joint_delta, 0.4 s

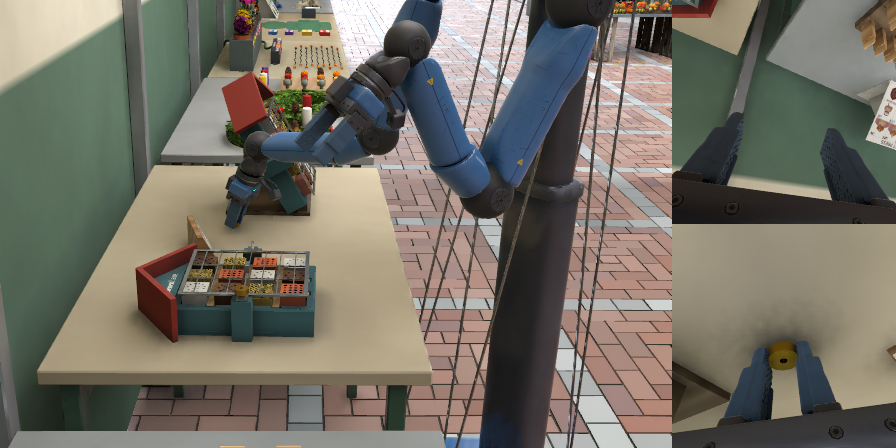R joints 55 8 76 1 -64 -3, 354 -606 20, 21 -27 -94, 80 60 0, 25. L joints -10 18 135 0 -109 0, 555 133 431, 69 -12 -71, 17 99 0, 72. Torso joints 831. Base. Camera 1204 1223 797, -50 -79 -36, -85 53 2

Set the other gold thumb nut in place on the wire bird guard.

R500500505500496500475 L496500497493501508500 B500500500
